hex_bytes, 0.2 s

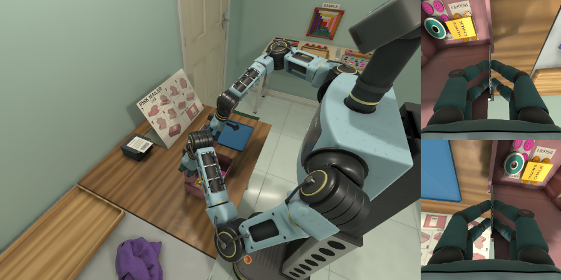R 13 689 683, -27 96 9, -31 1 -95, 0, tips 18 -4 130, 19 8 130, -19 7 131, -19 -5 130. L -84 688 487, -24 96 16, -55 -1 -83, 0, tips 19 5 130, 19 -7 130, -19 -7 130, -19 5 130. Base. Camera 1636, 0 72 69, 100 0 0

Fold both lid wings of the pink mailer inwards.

8DA82B81C86A65492AFFF8008008008008008008008008008008008008CC7D38197A364B6D5FFE800800800800800800800800800800800800800800800
